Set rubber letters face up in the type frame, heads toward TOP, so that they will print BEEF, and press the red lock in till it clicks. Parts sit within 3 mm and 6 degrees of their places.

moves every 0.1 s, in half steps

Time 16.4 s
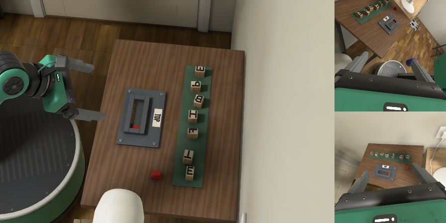C557 R461751423569567527526512404110e350747360 L466779557501563422413462468110e405798645

R497498501 L497498501
B495497500
B484491500
B472484500
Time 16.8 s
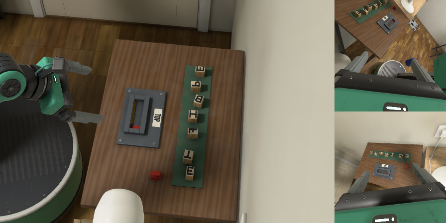C557 R458751421569567527526512404110e348747358 L463780554501562422413461468110e403798643

B463478500
B460476499
B465480499
B477487500
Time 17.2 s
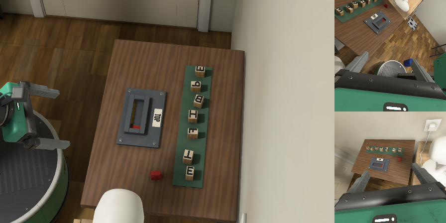C557 R443751405570566528526513404110e334747345 L448778538501563422413462468110e390798629

B490495500
hold
hold
hold
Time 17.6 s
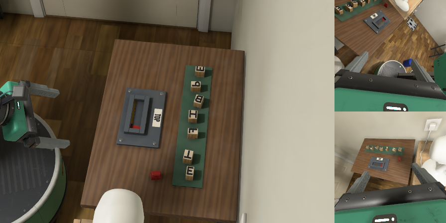C557 R444751407569567527526512404110e333747342 L448779540501563422413462468110e387798628

hold
hold
hold
hold
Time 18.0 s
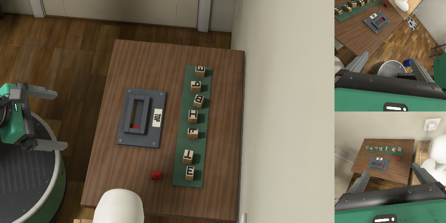C557 R443751405569567527526512404110e332747343 L448779539501563422413462468110e388798627

hold
hold
R519510507500510500460
R546524515498520499460
